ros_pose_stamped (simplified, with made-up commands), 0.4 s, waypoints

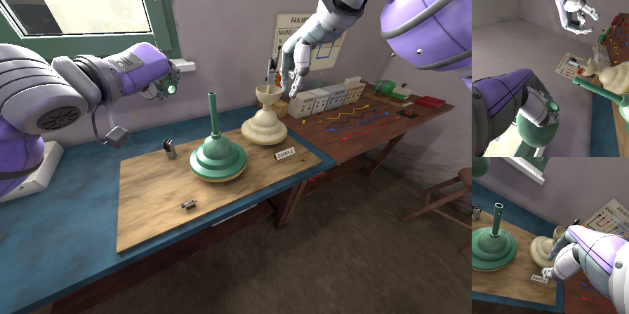R 536 -243 294, 0 0 -100, 100 0 0, 9, tips 15 30 124, 15 64 125, 6 44 74, -10 40 66. L 607 27 299, 78 -19 -59, -29 73 -62, 13, tips 15 -27 124, 15 -66 125, 6 -45 64, -10 -42 56. Base. Camera 201 -22 422, 72 -20 -67, -26 -97 0
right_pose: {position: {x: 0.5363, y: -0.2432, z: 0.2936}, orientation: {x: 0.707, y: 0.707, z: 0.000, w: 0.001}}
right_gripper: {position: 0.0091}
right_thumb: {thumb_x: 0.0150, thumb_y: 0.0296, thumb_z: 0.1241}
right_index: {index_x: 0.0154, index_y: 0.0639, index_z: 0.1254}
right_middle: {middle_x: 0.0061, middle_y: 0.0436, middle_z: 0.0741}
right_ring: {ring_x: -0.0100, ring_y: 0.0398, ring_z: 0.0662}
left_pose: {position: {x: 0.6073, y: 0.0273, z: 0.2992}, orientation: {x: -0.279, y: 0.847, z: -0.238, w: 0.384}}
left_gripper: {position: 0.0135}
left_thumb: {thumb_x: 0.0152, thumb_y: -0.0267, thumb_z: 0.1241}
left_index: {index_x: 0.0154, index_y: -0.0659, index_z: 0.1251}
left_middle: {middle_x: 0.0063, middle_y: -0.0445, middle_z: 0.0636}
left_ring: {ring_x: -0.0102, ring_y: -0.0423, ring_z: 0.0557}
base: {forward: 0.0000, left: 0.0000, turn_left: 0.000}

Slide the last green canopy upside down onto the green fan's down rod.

right_pose: {position: {x: 0.5364, y: -0.2433, z: 0.2936}, orientation: {x: 0.707, y: 0.707, z: 0.000, w: 0.000}}
right_gripper: {position: 0.0098}
right_thumb: {thumb_x: 0.0155, thumb_y: 0.0288, thumb_z: 0.1248}
right_index: {index_x: 0.0152, index_y: 0.0646, index_z: 0.1255}
right_middle: {middle_x: 0.0061, middle_y: 0.0434, middle_z: 0.0738}
right_ring: {ring_x: -0.0100, ring_y: 0.0397, ring_z: 0.0663}
left_pose: {position: {x: 0.6177, y: -0.0222, z: 0.3269}, orientation: {x: -0.168, y: 0.804, z: -0.114, w: 0.559}}
left_gripper: {position: 0.0000}
left_thumb: {thumb_x: 0.0161, thumb_y: -0.0404, thumb_z: 0.1201}
left_index: {index_x: 0.0173, index_y: -0.0520, index_z: 0.1213}
left_middle: {middle_x: 0.0063, middle_y: -0.0446, middle_z: 0.0635}
left_ring: {ring_x: -0.0102, ring_y: -0.0419, ring_z: 0.0559}
base: {forward: -0.0001, left: -0.0002, turn_left: 0.000}
